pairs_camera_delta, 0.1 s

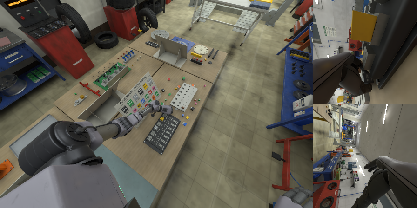R 507 361 364, 95 17 25, 19 -98 -4, 96, tips 15 -12 123, 26 105 124, 5 106 125, -16 106 122, -40 102 103. L 130 55 1002, 44 -14 89, -85 -37 37, 13, tips 15 -26 125, 22 -64 126, 5 -44 73, -11 -41 65, -27 -38 59. Base. Camera 1763, 0 -49 -87

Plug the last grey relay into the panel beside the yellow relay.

R: ring ring_x=+0 ring_y=+0 ring_z=+0 | L: position x=+0 y=-1 z=-2 grip=-13 thumb thumb_x=+1 thumb_y=-12 thumb_z=-3 index index_x=-1 index_y=+11 index_z=-4 middle middle_x=+0 middle_y=+0 middle_z=-3 ring ring_x=+0 ring_y=+0 ring_z=-3 little little_x=+0 little_y=+0 little_z=-3 | base forward=+0 left=+0 turn_left=+0.0
